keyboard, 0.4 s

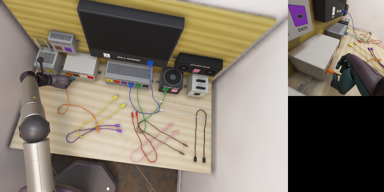R -345 1091 462, 5 90 43, 99 0 -12, 6, tips 17 32 107, 18 63 108, 6 43 73, -10 41 62, -22 40 57. Base. Camera 1158, 10 94 32, 99 -11 0

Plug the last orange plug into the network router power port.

> d8 r16 s76 k2 q11 middle 0 1 2 ring 0 0 2
